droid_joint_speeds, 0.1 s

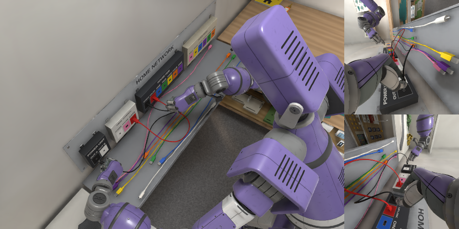R joints 66 30 -47 125 32 -63 -42, 524 6 166, 81 1 -59, -1 100 0, 9, tips 15 30 124, 16 64 125, 7 43 74, -10 40 66. L joints 50 53 -7 78 110 -68 -137, 582 354 119, 82 -19 -53, 22 97 0, 2, tips 15 -35 124, 16 -59 126, 7 -44 65, -10 -42 57. Torso joints 410. Base. Camera 100 543 1077, 35 -45 -82, -82 -58 -3

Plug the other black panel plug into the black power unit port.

[0.00, 0.00, 0.00, -0.01, 0.00, 0.00, 0.00, 0.91, 0.000, 0.000, 0.000, 0.000, 0.000, 0.000, 0.000, 0.000, 0.000, 0.000, 0.000, 0.000, 0.32, -0.04, -0.18, -0.28, -0.02, -0.29, -0.09, 1.00, 0.000, 0.000, 0.000, 0.000, 0.000, 0.000, 0.000, 0.000, 0.000, 0.000, 0.000, 0.000, 0.000, 0.000, 0.000, 0.00]
